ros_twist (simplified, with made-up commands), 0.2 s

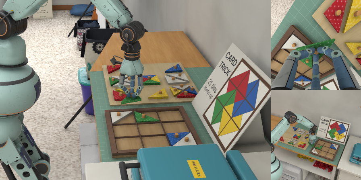R 467 -290 83, 0 0 -100, 96 28 0, 8, tips 0 -11 146, 12 6 146, -10 6 146. Base. Camera 242 -1875 842, 14 90 -42, 99 -14 2

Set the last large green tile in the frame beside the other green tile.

twist: {linear: {x: -0.074, y: -0.229, z: -0.012}, angular: {x: -0.01, y: -0.01, z: -0.68}}
gripper: {position: 0.000}
thumb: {thumb_x: 0.000, thumb_y: 0.000, thumb_z: 0.000}
index: {index_x: 0.000, index_y: 0.000, index_z: 0.000}
middle: {middle_x: 0.000, middle_y: 0.000, middle_z: 0.000}
cmd_vel: {linear: {x: 0.000, y: 0.000}, angular: {z: 0.00}}
